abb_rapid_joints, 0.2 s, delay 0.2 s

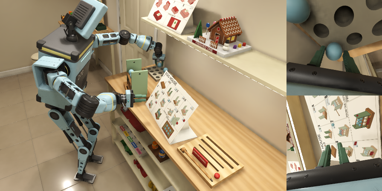R joints 102 40 -121 120 -29 -70 28, 547 -121 164, 96 29 -4, -4 0 -100, 20. L joints 105 44 -120 41 93 -64 -100, 593 599 47, 8 33 -94, -98 19 -1, 49. Torso joints 478. Base. Camera 693 -1254 999, -11 81 -58, 99 14 1
T_ROB_R: MoveAbsJ [101.9,40.3,-121.0,120.2,-29.4,-70.5,28.2], vmax, fine, tool0;
T_ROB_R: g_MoveTo 19.6;
T_ROB_L: MoveAbsJ [105.3,44.3,-120.0,41.1,92.8,-64.0,-99.7], vmax, fine, tool0;
T_ROB_L: g_MoveTo 49.5;
Set_torso [478.4];
Set_base [0.0,0.0,0.0];

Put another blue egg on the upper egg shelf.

T_ROB_R: MoveAbsJ [101.9,40.4,-121.1,120.3,-29.5,-70.5,28.2], vmax, fine, tool0;
T_ROB_R: g_MoveTo 19.0;
T_ROB_L: MoveAbsJ [106.1,44.6,-119.8,41.7,92.5,-64.9,-99.8], vmax, fine, tool0;
T_ROB_L: g_MoveTo 38.8;
Set_base [-0.3,0.0,0.0];
